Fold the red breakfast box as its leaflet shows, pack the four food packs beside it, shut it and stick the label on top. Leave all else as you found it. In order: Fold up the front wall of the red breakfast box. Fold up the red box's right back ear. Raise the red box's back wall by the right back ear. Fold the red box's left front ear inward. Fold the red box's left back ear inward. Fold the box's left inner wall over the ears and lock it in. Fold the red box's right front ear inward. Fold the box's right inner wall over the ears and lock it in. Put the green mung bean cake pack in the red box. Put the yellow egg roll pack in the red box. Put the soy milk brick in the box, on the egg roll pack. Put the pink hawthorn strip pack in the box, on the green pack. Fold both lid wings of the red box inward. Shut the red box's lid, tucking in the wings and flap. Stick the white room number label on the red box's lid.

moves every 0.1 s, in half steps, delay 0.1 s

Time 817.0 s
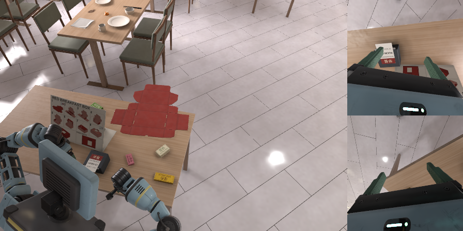C549 R438813389500600501416500554110e493772338 L347799443499600499416500554110e274770441

hold
R500496500e500506504 L500494500
R498482499e500518512 L500482500e508508511
R498468499e498518515 L501468498e514510517
R500458500e496508516 L501458498500500500500e517498514
R500454500e492498514 L500452500e517488511
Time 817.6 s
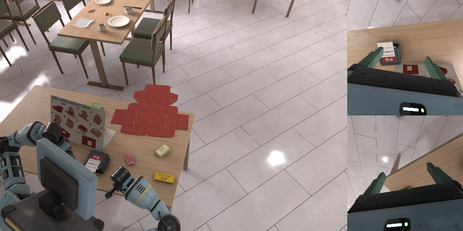C549 R438807389500600501416500554110e493774341 L347792443500600500416500554110e277770444

R498454499e492488510 L500456500e510480506
R498462499e494484506 L500464500e505474503
R500462500e494482506 L500462500e501466498
R499460502e493480505 L500460500e500460496
R500464500e494482503 L500462500e497462496
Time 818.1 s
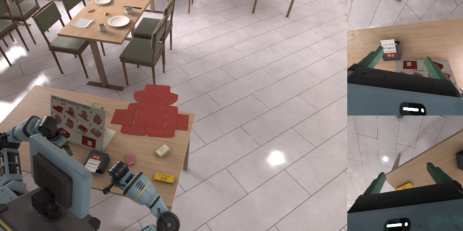C549 R438795389500600501416500554110e491770343 L347781443500600500416500554110e279762444

R500462500e494480503 L500462500e497460496
R500458500e493478505 L500458500e500456496
R500464500e493482505 L500462500e500460496
R499476502e495488502 L502476501e497470496
Re497492498 Le497482496
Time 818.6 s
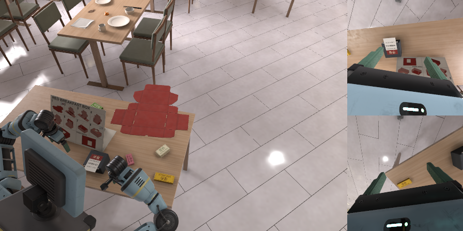C549 R438785389500600501416500554110e489765344 L347771443500600500416500554110e279751443

R500500500
hold
hold
hold
R472498505504498518500e505494491 L510504508503504502500e508494502
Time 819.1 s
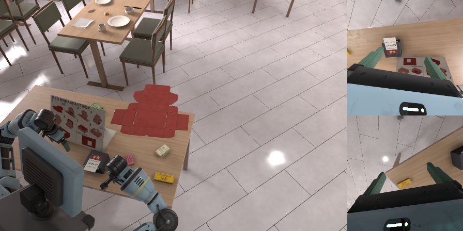C549 R437785389499600501416498554110e489764344 L347771443499600500416500554110e278751443

R439496507508496539494e511488481 L522510514508510502496e512486502
R407486503509498558500e514494476 L529512518511512501500e513480501
R383470497510500572492e510522483 L527512517511512501500e516478500
R379448495508502580500e506548490 L527514517511512501500e516478500
R388428495504506584496e501560494 L527514517510512503497e518480501
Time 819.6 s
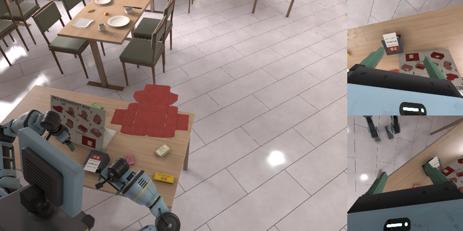C549 R409777389442581509433446552096e491768340 L354775448498600509423492563103e282746443

R406410500499512584500 L527512517510512503500e520488504
R425398507497518583497 L527512517511512501500e521498507
R448390515494522581500 L525512516511512501500e524498506
R472386526490528579496 L525512516511510501497
R498390540488532576500 L527512517511510501500
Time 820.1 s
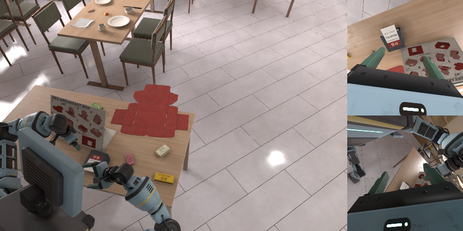C549 R395752392406528522490421561089e490782338 L361778452497598518429485569100e288744445

R520396550484536574497 L527514517510512503500
R546410562479542571500 L527514517510512503500
R562428566476542564497 L527512517511512501496
R560454556479534550500e525474459 L521508512509508500500
R552476543485528535500e525462459 L514506508506506501500
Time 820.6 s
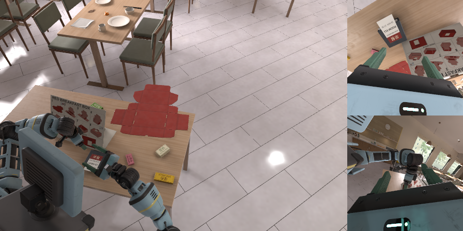C549 R407730408419479555557449564083e494783331 L368781457497596528437477574096e294744446

R548486538485524526500 L512506507506506501500
R546490537484522525500 L511506509504506500500
R542496532486520522497 L508504507502504501500
R537500523489516517500 L505502503
R539504520489516512500
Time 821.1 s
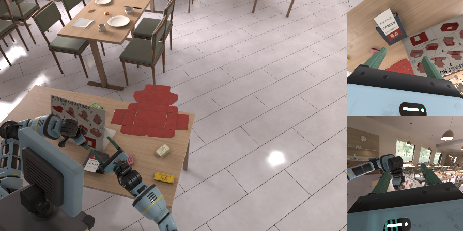C549 R417728416434472570575469558080e499762320 L370783458497595530440475576096e297745447

R539508520489516512500
R537508520489516512500
R536508522488514514500
R534508521488514514500
R547518526482520515497
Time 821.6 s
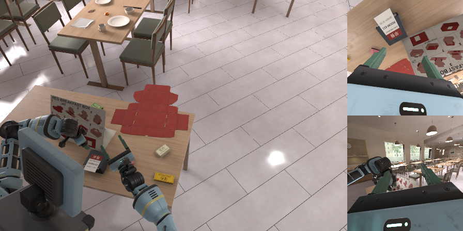C549 R428731422450473583587488548079e498749314 L371783458498595530440475576096e297745447

R577540538469532524500
R605564542456542533497
R611584534452544533500e476430485
R605598522449542531500
R593606506448540528500e478450495
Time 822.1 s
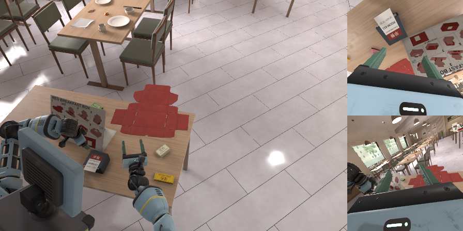C549 R452749431485499599596525515074e493732310 L371783458498595530440475576096e297745447

R582612493445538524495e485468498
R569616479444534522500e487472499
R556616465443530521500e483468502
R543610451444524519500
R534598443447522517495e469452506
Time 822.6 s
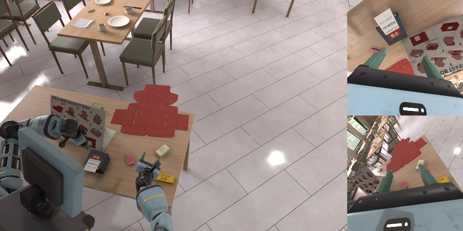C549 R470780424508548587586540470069e489724309 L371783458498595530440475576096e297745447

R526588437450520516500e484476505 L498498499
R516584431450516516500e497494501
R508580424448514515500e509512496
R500580406441512515500e525538489
R493576389436510517496e535558483
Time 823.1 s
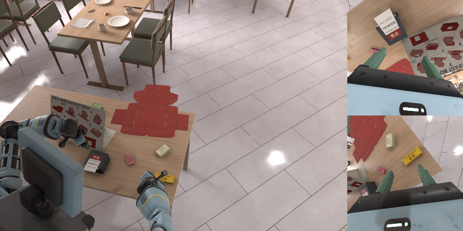C549 R474803404509585553575529440064e490725308 L370783458498595530440475576096e296745447

R488560395443506516500e532558483
R488540415456502514500e523548488
R492518452475500509500e513528493
Re504512500
R498500499
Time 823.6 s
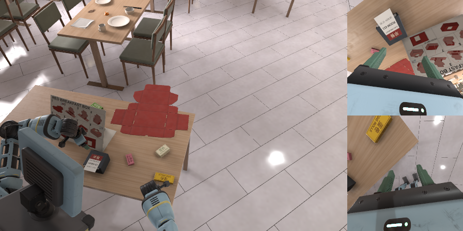C549 R472812386502598522572514432060e495735305 L370782458498595530440475576096e296744447

hold
R499500502500500500492 L503502499500502500500
R482502513503498506500e504514509 L520514502496514503500
R457506524509492512477e510530510 L542530503492528507500
R434510537514486519500e515544515 L564548504486542513500
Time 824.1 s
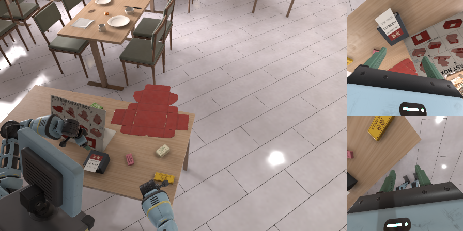C549 R467812388497597525573519434038e496738306 L375786458498596527449476583096e300746448

R416512547519482527484e510542526 L583560503482554515500
R409510552520482530500 L589564504482560513500
R407508552520482530486 L591564505481562510500
R407508552523482529500 L591564505482562508500e585530499
R408508550523482529491e498532545 L591564505484562505500e589530492
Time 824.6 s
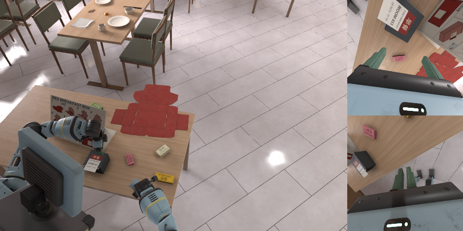C549 R441815403465585540573552455002e497748316 L401805459497600508510492599096e324754450

R422506541518484526500e496526541 L591564505485562503500
R441504531514488519500 L588562506486560501500
R468502517508494511500 L573554504488550500500
R490498506504498505500 L558536503494538499500
L531520501497522498500
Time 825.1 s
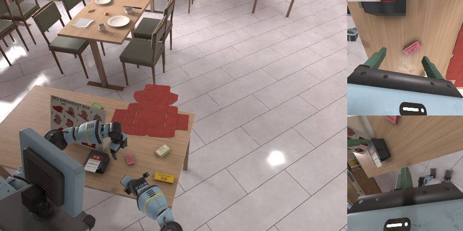C549 R431815408452576544569563465000e497753323 L420818460498600498551503586096e346764444

L511506501
hold
hold
R500500500
B502498494
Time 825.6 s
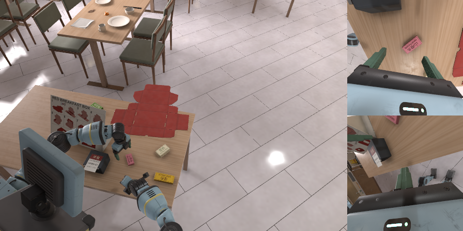C549 R431815408452576544569564465000e497753323 L422819460498600497554503584096e348765443

B505493483
B509488471
B513483459
B516478448
B519475440
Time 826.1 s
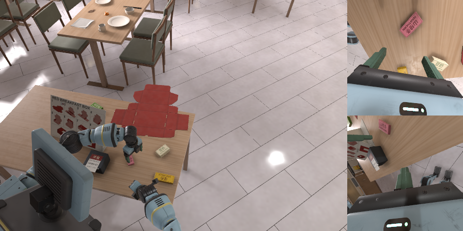C549 R450815399458576550564563457000e505753305 L448819452498600497564503577096e372765444

B521472433
B522470428
B522469425
B522469426
B521469428
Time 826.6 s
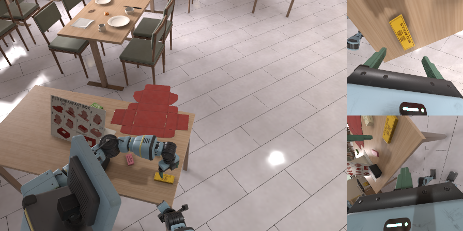C549 R489815370473576559550564441000e516753265 L501819421497600498583503556096e426765434

B520471432
B519474438
B516478446
B513482456
B510487467
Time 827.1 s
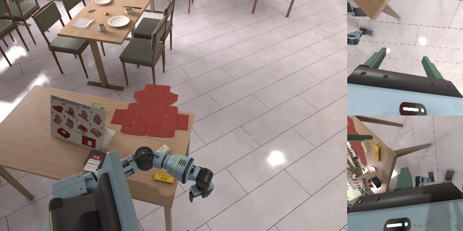C549 R513815338487576564535564432000e517753230 L537819386497600499593503537096e467765415

B507492479
hold
B502499501
B505497506
B510494508
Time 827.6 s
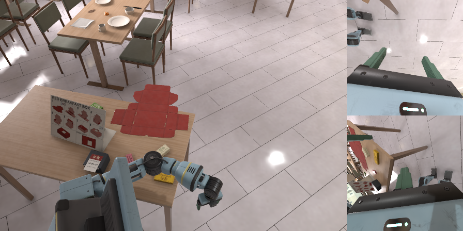C549 R517815334489576564534563430000e518753225 L541819381497600499594503534096e473765412

B515492511
B519489515
B523487518
B527486521
B530484524
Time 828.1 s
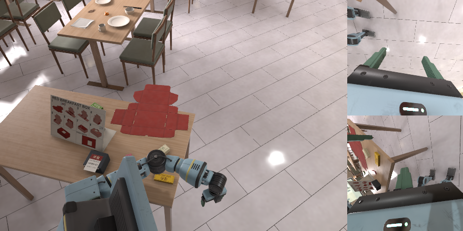C549 R528815339485576563538564433000e535753231 L549819387497600499592503539096e479765414

B534482528
B537480530
B541478533
B544477536
B547475538
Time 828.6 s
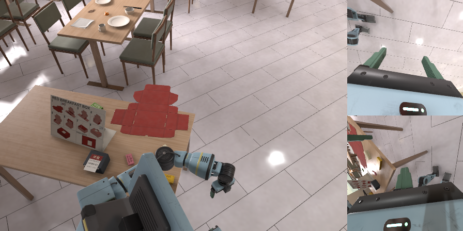C549 R547815350477576561546564438000e567753244 L563819401497600498586503550096e490765420

B550474540
B553473542
B555472544
B558470546
B560469548
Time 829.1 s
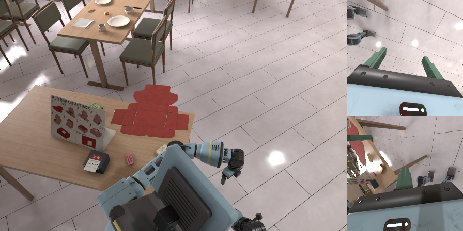C549 R572815371468576556555564446000e609753269 L579819423498600498577503564096e503765429

B561469549
B562468550
B564467551
B565467552
B566467553
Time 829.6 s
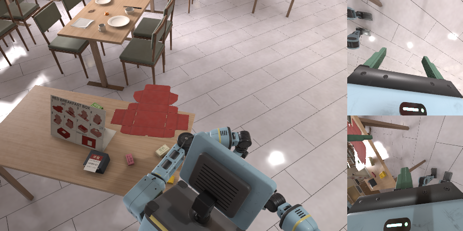C549 R598815402456576548565564459000e652753306 L594819455498600498562503579096e517765443

B566467553
B566467553
B566467552
B565467552
B565467552
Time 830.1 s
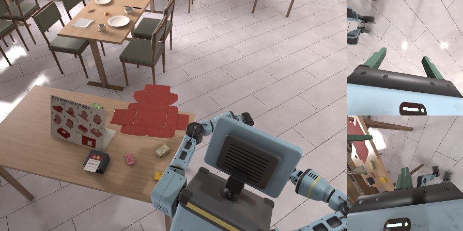C549 R615815436448576538572564473000e688753354 L601819487499600497545503589096e528765461

B564467551
B562468550
B561469549
B559470548
B557471546
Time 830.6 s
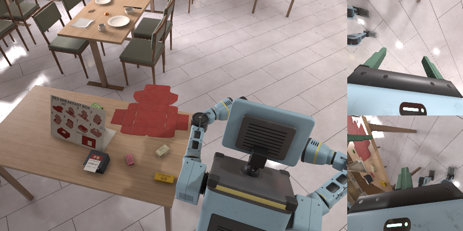C549 R625815468442576529576564486000e712753404 L602819515499600497529503596096e535765478

B555472544
B552473541
B549474539
B546475538
B543477535
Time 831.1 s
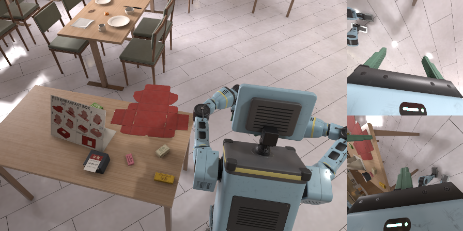C549 R629815498438576519577564498000e725753449 L598819541500600497513503599096e539765494

B540479532
B537481530
B533482527
B529484524
B525486520
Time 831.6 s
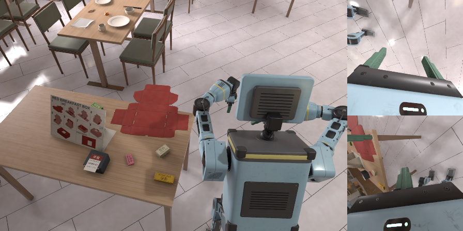C549 R628815519436576512577564506000e730753480 L593819558500600497502503600096e539765505

B521488517
B517491514
B514493511
B509495508
B505497504
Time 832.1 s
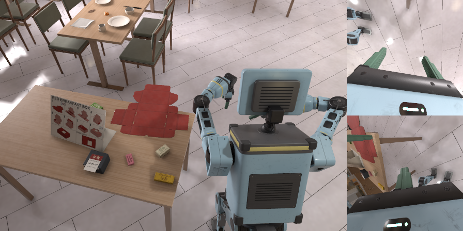C549 R627815528436576509576564510000e730753495 L590819566500600497497503600096e539765510

B502499502
B503498502
B507496506
B512493510
B516491513
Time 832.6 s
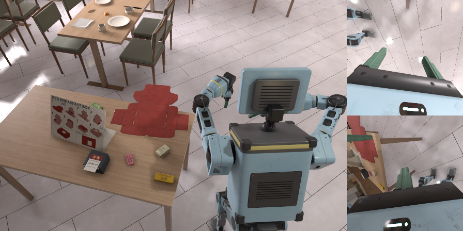C549 R627815531436576508576564512000e731753501 L589819568500600497495503600096e539765512

B520489516
B524487519
B528485522
B532483525
B536481528
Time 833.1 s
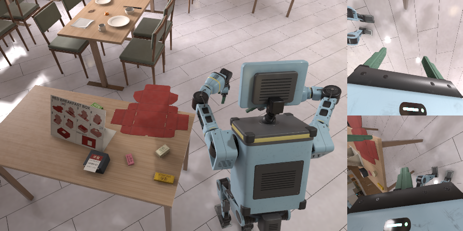C549 R624815546435576503575564518000e730753523 L584819580501600497487503599096e538765520

B539479531
B542478534
B545477536
B548475539
B551473541
